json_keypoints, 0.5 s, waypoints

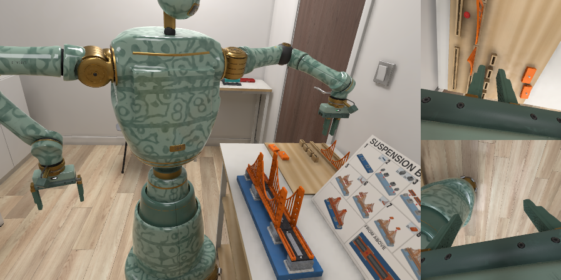R 152 -398 790, 0 0 -100, 0 -100 0, 110. L 245 638 943, 0 -1 -100, -31 -95 1, 22. Base. Camera 965 -249 1376, -81 38 -44, 40 92 5
{"right": {"points": [152.2, -398.1, 910.4, 152.1, -333.2, 790.4, 152.3, -463.2, 790.5]}, "left": {"points": [245.3, 639.0, 1063.2, 239.1, 618.1, 943.4, 251.9, 657.7, 943.0]}, "base": [0.0, 0.0, 0.000]}

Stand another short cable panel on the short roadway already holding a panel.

{"right": {"points": [151.9, -398.1, 910.1, 151.9, -333.2, 790.0, 152.1, -463.2, 790.2]}, "left": {"points": [237.6, 688.0, 1029.5, 230.7, 668.7, 909.4, 244.2, 708.0, 909.5]}, "base": [-0.2, 0.1, 0.000]}
